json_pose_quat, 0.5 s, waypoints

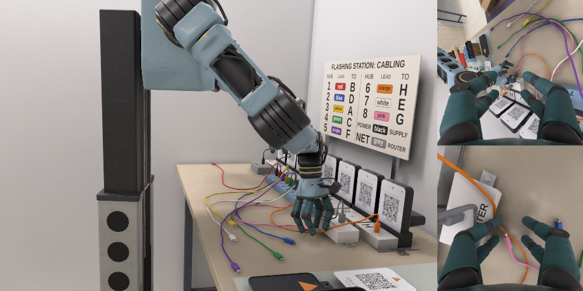R 401 -63 27, 11 -14 -98, -81 -58 -1, 31, tips 19 -20 129, 19 27 131, -19 27 131, -19 -27 131. L 324 116 216, 0 -70 -71, 0 71 -70, 39, tips 18 28 131, 19 -28 131, -19 -27 131, -19 27 131. Base. Camera 149 -995 407, -1 98 -18, 100 2 3
{"right": {"position": [0.401, -0.063, 0.027], "rotation": [0.039, 0.886, -0.454, 0.083], "gripper": 0.031, "thumb": [0.019, -0.020, 0.129], "index": [0.019, 0.027, 0.131], "middle": [-0.019, 0.027, 0.131], "ring": [-0.019, -0.027, 0.131]}, "left": {"position": [0.324, 0.116, 0.216], "rotation": [0.002, 0.001, -0.925, 0.381], "gripper": 0.039, "thumb": [0.018, 0.028, 0.131], "index": [0.019, -0.028, 0.131], "middle": [-0.019, -0.027, 0.131], "ring": [-0.019, 0.027, 0.131]}, "base": [0.000, 0.000, 0.000]}

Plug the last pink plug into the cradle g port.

{"right": {"position": [0.407, -0.060, 0.027], "rotation": [0.037, 0.888, -0.453, 0.075], "gripper": 0.062, "thumb": [0.019, -0.051, 0.130], "middle": [-0.019, 0.028, 0.131], "ring": [-0.019, -0.028, 0.131]}, "left": {"position": [0.326, 0.117, 0.214], "rotation": [0.003, 0.002, -0.924, 0.382], "gripper": 0.040, "middle": [-0.019, -0.028, 0.131]}}
